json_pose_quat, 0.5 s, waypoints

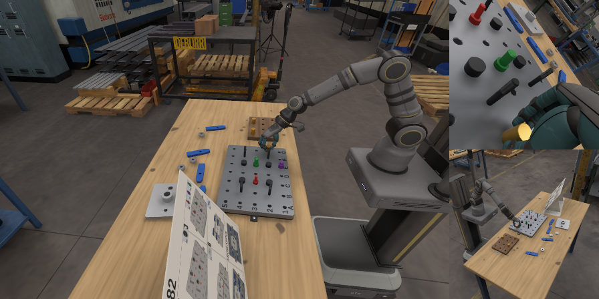R 552 -19 46, 0 0 -100, 95 32 0, 18, tips 13 21 104, 17 51 106, 3 52 105. Base. Camera 656 762 633, 9 -79 -61, -99 -10 -1
{"arm": {"position": [0.552, -0.019, 0.046], "rotation": [0.001, 0.584, 0.812, 0.000], "gripper": 0.018, "thumb": [0.013, 0.021, 0.104], "index": [0.017, 0.051, 0.106], "middle": [0.003, 0.052, 0.105]}, "base": [0.000, 0.000, 0.000]}

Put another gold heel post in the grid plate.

{"arm": {"rotation": [0.001, 0.586, 0.810, 0.002], "gripper": 0.031, "thumb": [0.013, 0.017, 0.104], "index": [0.017, 0.061, 0.105], "middle": [0.003, 0.061, 0.105]}}
